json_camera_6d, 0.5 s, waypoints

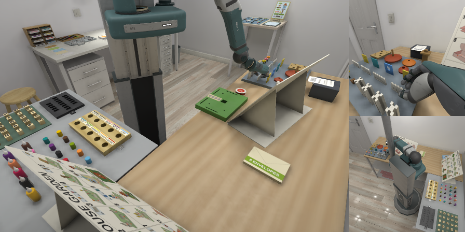R 516 -251 1112, 32 22 92, 89 27 -37, 13, tips 15 33 124, 24 61 126, 6 61 126. Base. Camera 1357, -2 -79 -62
{"arm": {"position": [0.516, -0.251, 1.112], "rotation": [0.332, -0.937, 0.110, 0.888, 0.270, -0.373], "gripper": 0.013, "thumb": [0.015, 0.033, 0.124], "index": [0.024, 0.061, 0.126], "middle": [0.006, 0.061, 0.126]}, "base": [0.000, 0.000, 0.000]}

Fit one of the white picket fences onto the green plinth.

{"arm": {"position": [0.517, -0.238, 1.121], "rotation": [0.330, -0.937, 0.110, 0.887, 0.269, -0.375], "gripper": 0.011, "thumb": [0.015, 0.035, 0.124], "index": [0.024, 0.057, 0.126], "middle": [0.006, 0.059, 0.126]}, "base": [0.000, 0.000, 0.001]}
